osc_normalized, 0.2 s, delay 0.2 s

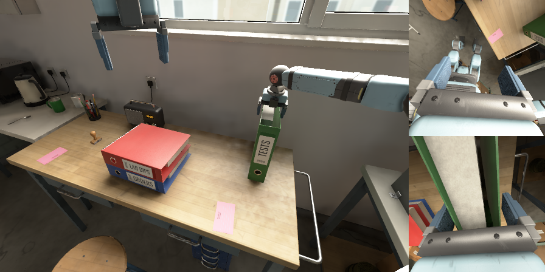R 657 -611 296, 10 -10 -99, -69 -72 1, 90. L 537 -78 607, 0 0 -100, 0 -100 0, 94. Camera 146 -38 696, 72 -34 -60, -43 -90 0

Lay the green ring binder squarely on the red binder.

[0.002, -0.002, -0.019, 0.000, 0.000, 0.000, -0.06, 0.000, 0.000, 0.000, 0.000, 0.000, 0.000, -1.00]
